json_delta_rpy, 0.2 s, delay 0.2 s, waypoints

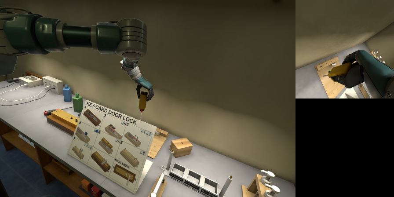R 544 -396 272, -1 0 -100, 48 -88 -1, 35, tips 23 20 125, 21 71 126, 4 69 125, -13 67 121, -28 65 109. Base. Camera -179 -702 637, 84 33 -42, 41 -91 11

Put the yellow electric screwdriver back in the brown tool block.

{"arm": {"position": {"x": 0.0, "y": -99.7, "z": 0.5}, "rotation": {"roll": -0.4, "pitch": 0.3, "yaw": 7.5}, "grip": 0.21, "thumb": {"thumb_x": -0.9, "thumb_y": 32.8, "thumb_z": -10.9}, "index": {"index_x": -1.0, "index_y": -19.4, "index_z": -5.5}, "middle": {"middle_x": -0.1, "middle_y": -9.5, "middle_z": -3.1}, "ring": {"ring_x": 0.0, "ring_y": -4.0, "ring_z": -1.0}, "little": {"little_x": 0.1, "little_y": 0.4, "little_z": 0.0}}, "base": {"forward": 0.2, "left": -0.3, "turn_left": 0.0}}
